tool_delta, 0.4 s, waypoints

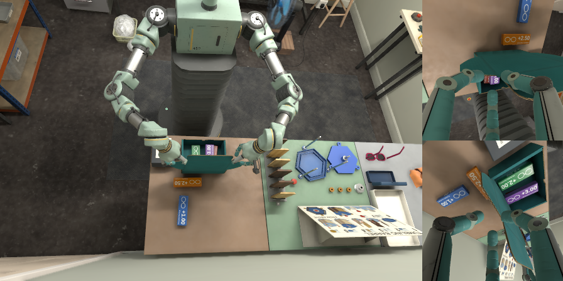R 2 1032 327, 34 94 -4, 80 -27 53, 32, tips 0 -24 147, 21 12 147, -21 12 147. L 273 1031 339, -33 94 -7, -78 -32 -53, 32, tips 0 24 146, 20 -12 146, -21 -12 147. Base. Camera 1304, 13 92 38, 99 -14 0

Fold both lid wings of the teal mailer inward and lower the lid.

R503500553500499513500t500500500i500500500m500500500 L507491549499500488501t500500500i500500500m500500499 B500500500
